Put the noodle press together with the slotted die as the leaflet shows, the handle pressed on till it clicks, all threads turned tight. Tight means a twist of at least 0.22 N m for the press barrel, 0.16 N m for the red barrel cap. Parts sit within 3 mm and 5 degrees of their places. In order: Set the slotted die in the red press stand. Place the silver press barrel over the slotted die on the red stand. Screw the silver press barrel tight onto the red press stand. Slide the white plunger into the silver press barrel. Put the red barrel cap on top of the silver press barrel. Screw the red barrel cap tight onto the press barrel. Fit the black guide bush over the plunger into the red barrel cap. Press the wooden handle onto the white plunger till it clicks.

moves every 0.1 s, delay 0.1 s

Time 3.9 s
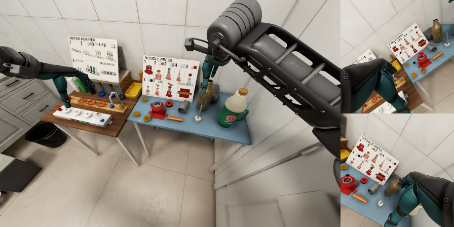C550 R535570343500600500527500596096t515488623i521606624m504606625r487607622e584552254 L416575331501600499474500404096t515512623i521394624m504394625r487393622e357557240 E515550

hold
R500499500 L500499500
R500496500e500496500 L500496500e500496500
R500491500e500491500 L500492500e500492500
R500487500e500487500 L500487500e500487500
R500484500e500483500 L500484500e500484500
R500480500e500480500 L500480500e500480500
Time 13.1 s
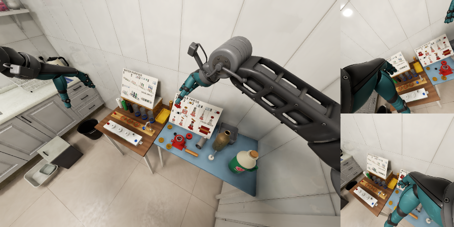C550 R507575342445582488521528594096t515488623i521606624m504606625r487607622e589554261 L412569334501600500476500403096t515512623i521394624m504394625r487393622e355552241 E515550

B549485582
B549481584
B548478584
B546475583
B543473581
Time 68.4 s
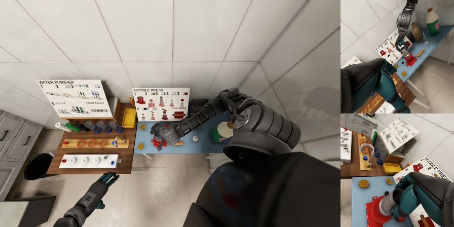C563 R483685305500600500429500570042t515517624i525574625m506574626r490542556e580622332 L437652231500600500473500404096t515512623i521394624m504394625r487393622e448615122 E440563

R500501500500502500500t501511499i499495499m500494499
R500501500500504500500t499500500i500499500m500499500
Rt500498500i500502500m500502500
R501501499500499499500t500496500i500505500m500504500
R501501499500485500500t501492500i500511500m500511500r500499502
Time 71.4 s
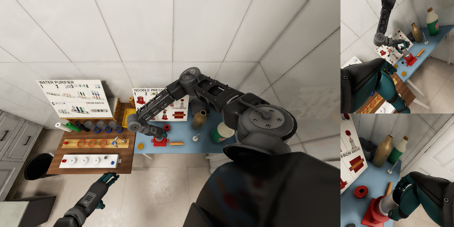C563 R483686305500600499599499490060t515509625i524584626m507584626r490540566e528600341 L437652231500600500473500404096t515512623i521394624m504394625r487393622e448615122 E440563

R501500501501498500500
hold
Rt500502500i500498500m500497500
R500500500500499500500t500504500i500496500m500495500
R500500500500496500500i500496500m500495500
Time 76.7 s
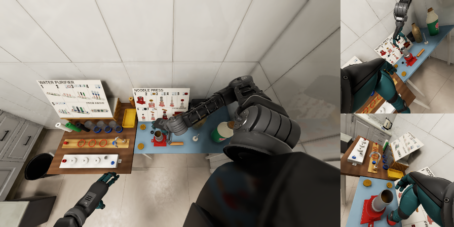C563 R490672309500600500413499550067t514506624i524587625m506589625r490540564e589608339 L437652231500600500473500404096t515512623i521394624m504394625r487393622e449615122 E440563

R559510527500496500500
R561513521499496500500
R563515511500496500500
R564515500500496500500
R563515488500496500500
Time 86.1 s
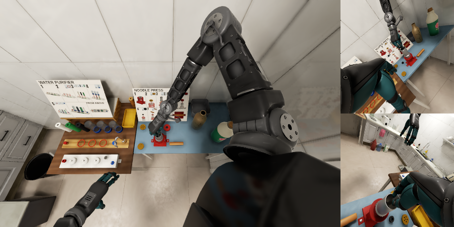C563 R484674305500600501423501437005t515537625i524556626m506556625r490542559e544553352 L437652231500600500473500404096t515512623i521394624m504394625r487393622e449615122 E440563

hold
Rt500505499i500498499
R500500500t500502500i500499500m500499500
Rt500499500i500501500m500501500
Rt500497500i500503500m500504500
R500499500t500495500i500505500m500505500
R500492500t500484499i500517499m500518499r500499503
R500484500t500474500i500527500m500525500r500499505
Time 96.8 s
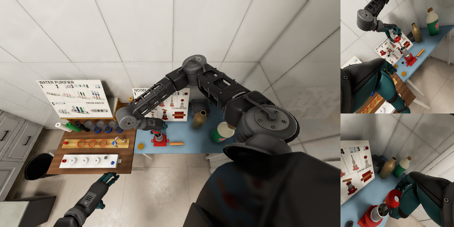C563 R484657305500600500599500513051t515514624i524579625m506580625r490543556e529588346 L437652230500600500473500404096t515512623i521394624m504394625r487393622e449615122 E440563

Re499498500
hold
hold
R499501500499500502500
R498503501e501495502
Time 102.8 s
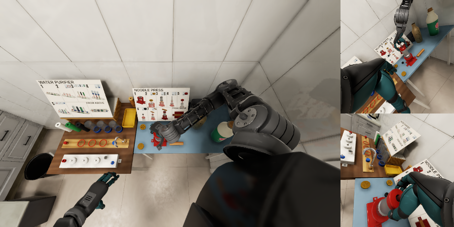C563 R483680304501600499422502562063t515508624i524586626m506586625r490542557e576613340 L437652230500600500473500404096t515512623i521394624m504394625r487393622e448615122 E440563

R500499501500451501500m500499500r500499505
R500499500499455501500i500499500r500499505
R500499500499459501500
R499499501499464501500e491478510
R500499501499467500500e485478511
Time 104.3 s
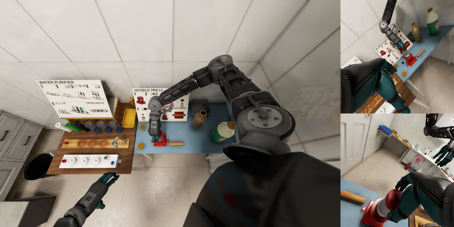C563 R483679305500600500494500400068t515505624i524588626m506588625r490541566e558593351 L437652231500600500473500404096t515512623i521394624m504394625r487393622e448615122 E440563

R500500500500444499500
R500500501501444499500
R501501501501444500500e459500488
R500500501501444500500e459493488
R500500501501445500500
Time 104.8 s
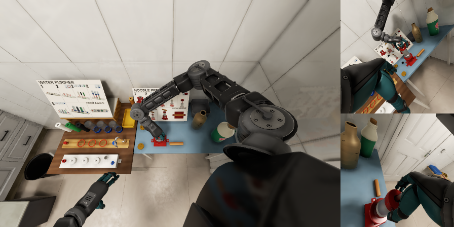C563 R484679305499600499582500442068t515505624i524588626m506588625r490541566e535595346 L437652230500600500473500404096t515512623i521394624m504394625r487393622e449615122 E440563

R500500501501453500500
R501501501501464500500e482495493
R500500501502479500500
hold
hold
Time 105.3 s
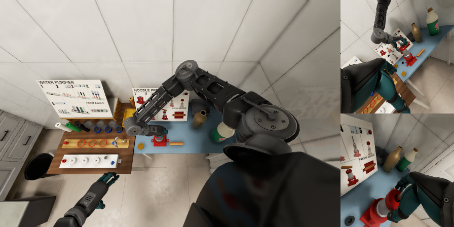C563 R483679305500600500599500513068t515505624i524588626m506588625r490541566e524592342 L437652231500600500473500404096t515512623i521394624m504394625r487393622e449615122 E440563

hold
R500501500500498500500t500505500i500496500m500495500
R500501500500496500500
R500500500t500505500i500496500m500495500
R500499500500499500500t500505500i500495500m500495500
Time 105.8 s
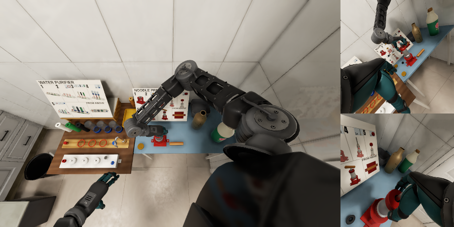C563 R484679305500600500599500516061t515509624i524585626m506585625r490541566e523592342 L437652231500600500473500404096t515512623i521394624m504394625r487393622e449615122 E440563

Rt500505500i500495500m500495500
R500500500t500499500i500495500m500495500
Ri500495500m500499500
R500500500500502500500t500504500i499498500m500499500
R499500500500512500500t500514499i499496499m500496499r500500498
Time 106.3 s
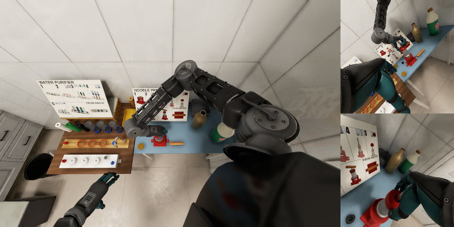C563 R484679305500600500599500517055t515509624i524579626m506580625r490541566e523592342 L437652231500600500473500404096t515512623i521394624m504394625r487393622e449615122 E440563

R499500500500525500500t501521497i499492498m500491498r500500497
R500500499500540500500t501520497i499489498m500490497
R501500499500550500500t502520497i499487499m500488498r500500497e525503510
R501500499500554500500r500500497
R500500499500555501500t501521497m500490498
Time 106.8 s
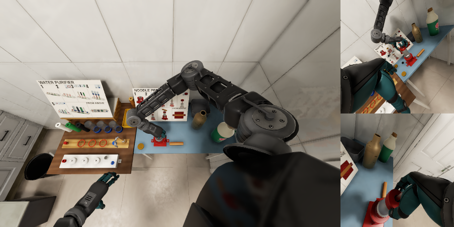C563 R483679305500600501589500455051t515513624i524578625m506578625r490541562e530594344 L437652231500600500473500404096t515512623i521394624m504394625r487393622e449615122 E440563

R500500499500555501500i498489498r500500497e541499513
R500500499500555501500
R500500499500555500500
R500501500500555500500t502522497r500501498e545492507
R499501500500555501500
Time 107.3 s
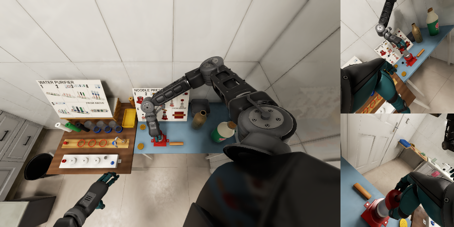C563 R483679305501600501509501400051t515512624i524577625m506578625r490541558e551594350 L437652231500600500473500404096t515512623i521394624m504394625r487393622e448615122 E440563

R500501500500554501500
R500501500500546501500r500501499
R500501500500537500500
R500501500501532500500
R500501499501531500500
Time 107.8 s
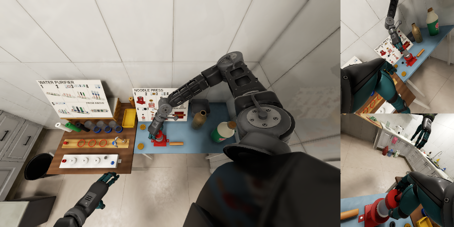C563 R483679305501600500432500427051t515512624i524578625m506578625r490542556e570589352 L437652231500600500473500404096t515512623i521394624m504394625r487393622e449615122 E440563

R500501499500530500500e517507495
R500501499500530500500e520514493
R500501499500530500500e518518491
R500501500500533500500e515521489
R500501500500537499500
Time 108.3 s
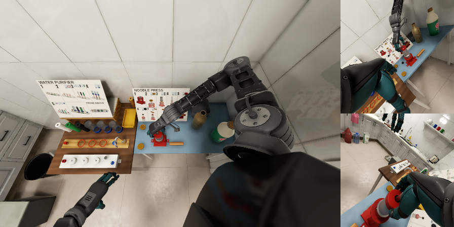C563 R483679305500600500404500473051t515512624i524577625m506578625r490542556e579593349 L437652231500600500473500404096t515512623i521394624m504394625r487393622e449615122 E440563

R500501500501540499500
R500501500501545500500
R500501500501551500500
R500501500500547500500
R500500500500536499500
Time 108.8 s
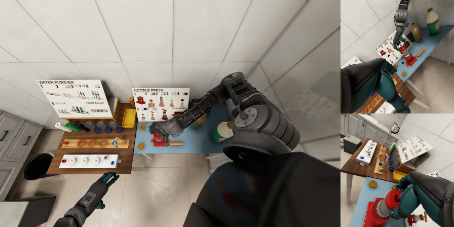C563 R483679305499600500413500550051t514512624i524577625m506578625r490542556e580607343 L437652231500600500473500404096t515512623i521394624m504394625r487393622e448615122 E440563

R500500500500521499500
hold
hold
R500500499500503499500t503518498i499492499m500493499r500501500
R500500499500504499500t501507500i500497500m500497500e495503499
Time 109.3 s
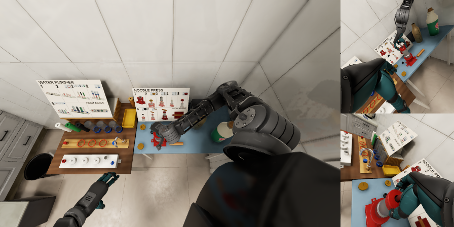C563 R483680305499600500429500570051t514512624i524577625m506578625r490542556e577616338 L437652231500600500473500404096t515512623i521394624m504394625r487393622e448615122 E440563

R500500499500503499500t500499500i500501500m500501500r500499500e495501500
R500501500500499499500t500497500i500503500m500503500r500499500
R500501500500485500500t500495500i500505500m500505500
R500500500500469500500t501493500i500510500m500509500r500499504
R501500500500454500500t501496500i500507500m501508500r500499505
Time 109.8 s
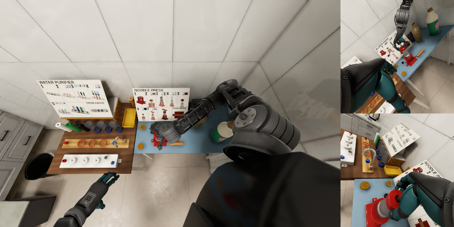C563 R483680305500600500421500562060t514508625i524582625m506582625r490542556e576615339 L437652230500600500473500404096t515512623i521394624m504394625r487393622e449615122 E440563

R500500500500446500500m501504500r500500506
R500500501499451500500t500501500r500499506
R500499501499460500500
R500500500499465500500r500499503
R500500500499467500500e490481510
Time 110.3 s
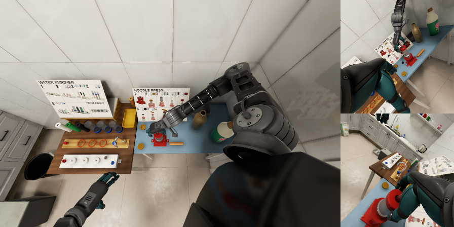C563 R483680305501600501401501484068t515505625i524588625m507588625r490540565e581598347 L437652230500600500473500404096t515512623i521394624m504394625r487393622e449615122 E440563

R500499500499469500500e485482510
R500499501500470500500e483484509
R501500500500470500500
R500500500499469500500
R500500500499466500500
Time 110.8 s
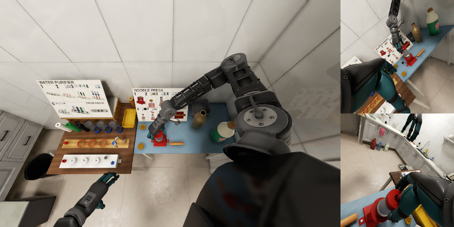C563 R483680305500600501425501434068t515506625i524588625m507588625r490540566e574590351 L437652231500600500473500404096t515512623i521394624m504394625r487393622e449615122 E440563

R500499499499464500500
R500499499499460500500e474506501
R500499500500452500500
R500499500500444500500
R500500499500440500500
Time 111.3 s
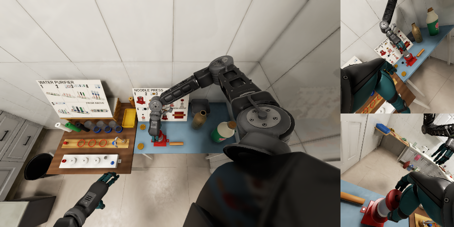C563 R483679305500600500491500400068t515506625i524588625m507588625r490540566e561593351 L437652231500600500473500404096t515512623i521394624m504394625r487393622e448615122 E440563

R500500500500440500500e449507491
R500500501500440500500
R500500502501439500500
R500501501501439500500e458498487
R500501501502442499500
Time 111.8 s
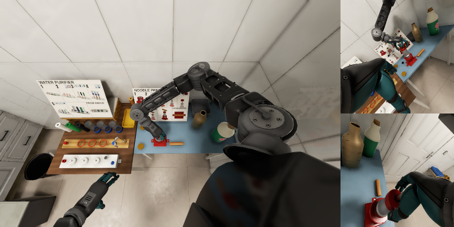C563 R483679305499600499585500447068t515506625i524588625m507588625r490540566e537597346 L437652231500600500473500404096t515512623i521394624m504394625r487393622e448615122 E440563

R500500501502452500500
R500500500501465500500
R500500501501481500500
R499501501501493500500
hold
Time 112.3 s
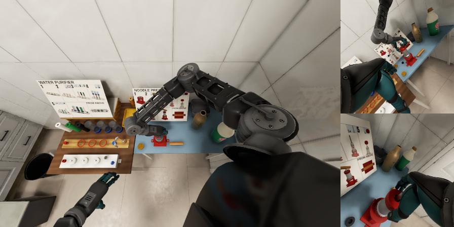C563 R483680305500600500600500508068t515506625i524588625m507588625r490540566e526596342 L437652231500600500473500404096t515512623i521394624m504394625r487393622e449615122 E440563

hold
R501500500500498500500t500504500i500495500m500495500
R500500500500496500500
R500500500t500504500i500495500m500495500
Rt500504500i500495500m500495500
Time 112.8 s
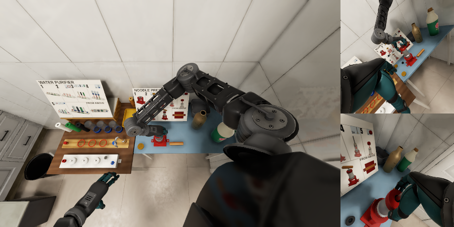C563 R483680305500600500599500512060t515509625i524583625m507584625r490540566e525596342 L437652231500600500473500404096t515512623i521394624m504394625r487393622e449615122 E440563

Rt500504500i500495500m500495500
Rt500504500i500495500m500495500
Rt500499500i500495500m499500500
R500500500500502500500t500506500i499497500m500497500
R500500499500512500500t501515498i499494499m500494498r500500497
R500500499500525500500t501522497i499491499m500490498e509501504
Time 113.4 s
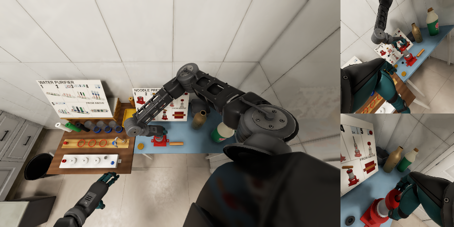C563 R484680305500600500599500511054t515510625i524578626m506580625r490540566e525596342 L437652231500600500473500404096t515512623i521394624m504394625r487393622e449615122 E440563

R500500499500539500500r500500497
R500500499500549500500t501522497i499489499m500489498r500500497
R501500499500553500500e532502511
R500500499500554500500r500500497
R500500499500555500500
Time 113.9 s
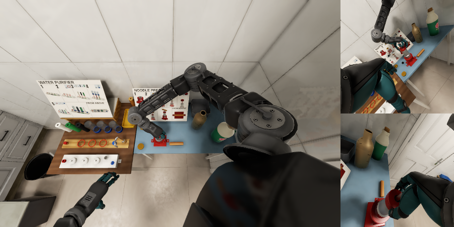C563 R484680305500600501582500443051t515512625i524578626m507578625r490540561e535597345 L437652231500600500473500404096t515512623i521394624m504394625r487393622e449615122 E440563

R500501499500555501500r500501497e544495511
R500501499500554501500
R500501500500554501500
R500501500500554500500i498490498r500501498
R500501500500553500500e539485504
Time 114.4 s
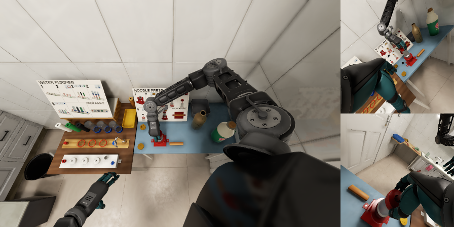C563 R483680305500600501496501400051t515512625i524577626m507578625r490541558e558595350 L437652231500600500473500404096t515512623i521394624m504394625r487393622e449615122 E440563

R500501500500545501500
R501501500500537501500t503522497r499501499
R501501500500533500500
R500501500500532500500e518503496
R501501499501531500500e519511493
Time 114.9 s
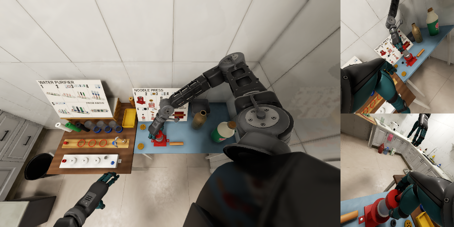C563 R483680305500600500426500433051t514512625i524578625m507578625r489543555e573589351 L437652231500600500473500404096t515512623i521394624m504394625r487393622e449615122 E440563

R501501499501531500500e519516491
R500501500500532500500e518519489
R501501500500534500500
R500502500501537500500
R500501500501540500500
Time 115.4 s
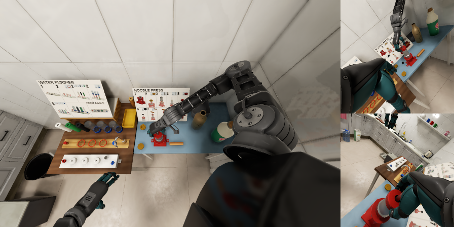C563 R483680304500600499401500484051t514513625i524578625m506579625r489543555e582597347 L437652231500600500473500404096t515512623i521394624m504394625r487393622e449615122 E440563

R500501500501547499500
R500501500501550499500
R501501500501543500500
R501501500501531500500
R501501499501517499500
